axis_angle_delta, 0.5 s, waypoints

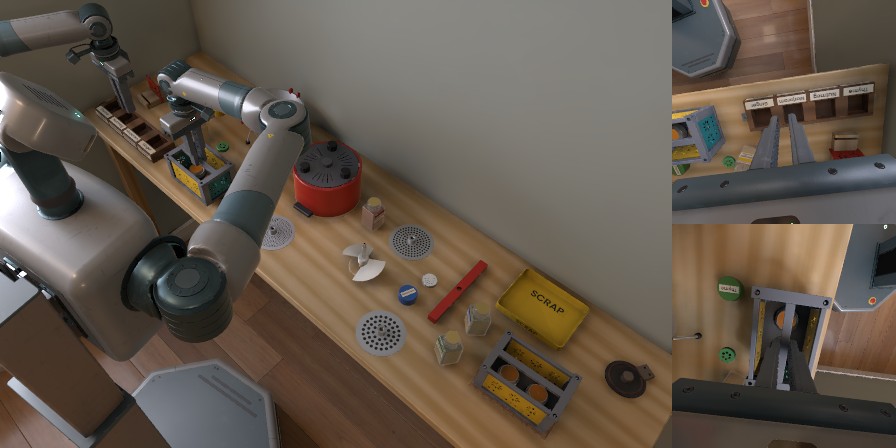R 503 235 94, 0 0 -100, -99 17 0, 14. L 515 503 146, 0 0 -100, 17 99 0, 16. Base. Camera -163 -663 1117, 52 35 -78, 56 -83 0

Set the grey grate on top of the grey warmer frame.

right position: -0.1 0.0 -0.2; rotation: -0.20 0.08 -0.98 0.5; gripper: 3.0
left position: 0.0 0.0 0.0
base: 0.0 0.0 0.0
